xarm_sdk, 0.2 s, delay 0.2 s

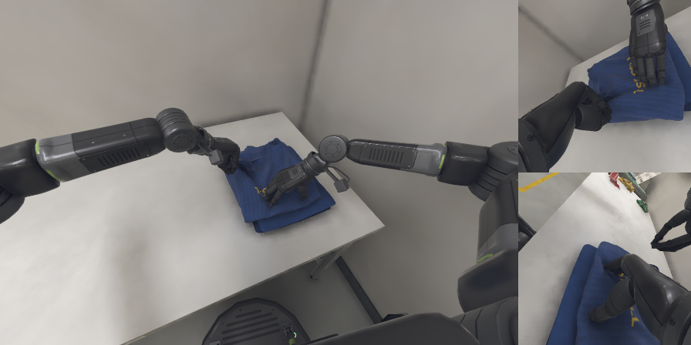R 407 -181 858, 0 0 -100, 5 100 1, 92, tips 15 -6 124, 22 100 126, 5 103 125, -13 104 121, -28 102 103. L 501 -14 936, 0 0 -100, -57 82 0, 0, tips 14 -42 124, 21 -51 125, 5 -50 125, -13 -51 122, -27 -53 110. Base. Head -12 45. Camera 98 -18 1365, 65 -15 -74, -21 -98 1
right.set_servo_cartesian([407.1, -181.2, 858.2, 179.7, 0.2, 177.2])
right.set_gripper_position(817)
right.move_thumb(15.3, -6.0, 123.6)
right.move_index(21.9, 99.6, 126.2)
right.move_middle(4.7, 103.1, 124.7)
right.move_ring(-12.9, 103.8, 121.5)
right.move_little(-27.8, 102.5, 103.3)
left.set_servo_cartesian([500.6, -14.4, 936.4, -179.8, -0.2, -145.0])
left.set_gripper_position(0)
left.move_thumb(14.5, -41.6, 124.0)
left.move_index(21.3, -51.4, 125.4)
left.move_middle(4.5, -49.7, 124.7)
left.move_ring(-12.5, -50.9, 121.8)
left.move_little(-27.1, -53.1, 109.7)
base.move(0.0, 0.0, 0.0)
head.move(-11.9, 45.0)

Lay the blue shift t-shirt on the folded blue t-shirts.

right.set_servo_cartesian([420.5, -170.8, 856.9, 179.8, 0.0, 176.4])
right.set_gripper_position(845)
right.move_thumb(15.1, -4.6, 124.2)
right.move_index(21.2, 108.3, 123.3)
right.move_middle(3.9, 104.2, 125.5)
right.move_ring(-12.8, 103.3, 121.9)
right.move_little(-27.7, 102.5, 103.4)
left.set_servo_cartesian([500.8, -14.4, 936.2, -179.8, -0.2, -145.0])
left.move_thumb(14.7, -44.5, 123.1)
left.move_index(20.6, -48.2, 124.3)
left.move_middle(3.8, -48.4, 123.5)
left.move_ring(-12.5, -50.4, 121.8)
base.move(0.1, 0.1, 0.0)
